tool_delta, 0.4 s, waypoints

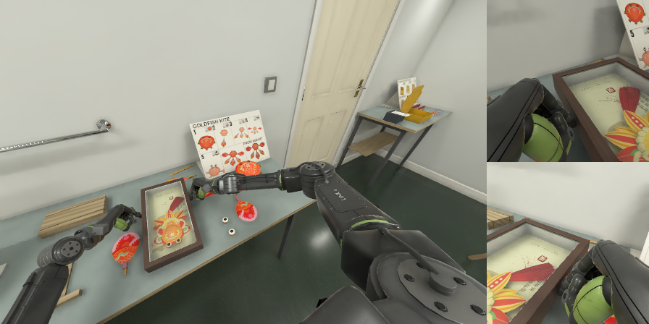R -225 551 470, -58 80 -15, -60 -30 74, 0, tips 21 44 80, 19 39 120, 6 43 75, -10 40 66, -22 39 59. L -400 549 369, 43 79 44, 34 31 -89, 0, tips 21 -44 80, 17 -51 126, 6 -43 74, -10 -40 66, -22 -38 60. Base. Camera 604, 0 60 80, 100 0 0

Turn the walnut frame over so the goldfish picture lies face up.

R495492523499502498500t500500499i498506503m500499501r500500500l500500500 L494508522500501500500t500501500i500499500m500500500r500500500l500500500 B500500500
